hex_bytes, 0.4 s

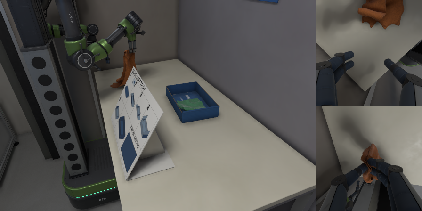R -183 388 1277, -10 96 28, 32 29 -90, 0, tips 0 -11 146, 12 5 147, -12 6 148. L -403 512 1369, 34 93 15, -59 34 -74, 66, tips 0 42 146, 12 -41 146, -12 -41 147. Base. Camera 625, -2 53 85, 100 4 0

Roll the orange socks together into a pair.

7FC5E364687D818820FFF80080080080080080080080080080080080080080080078B800800800800800800800800800800800800
